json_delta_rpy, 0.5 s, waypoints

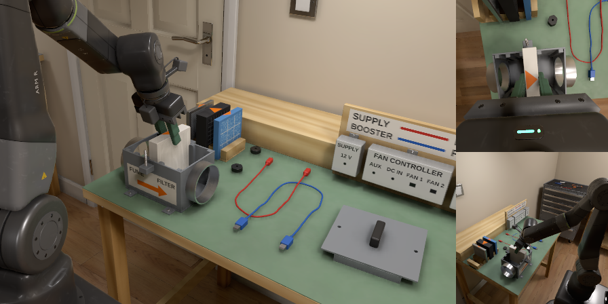R 481 58 144, 34 0 -94, 1 -100 0, 25. Base. Camera -202 -552 588, 74 48 -47, 56 -82 4

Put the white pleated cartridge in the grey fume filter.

{"arm": {"position": {"x": 0.4, "y": 0.7, "z": -32.2}, "rotation": {"roll": 0.0, "pitch": -0.1, "yaw": 0.0}, "grip": 0.00}}
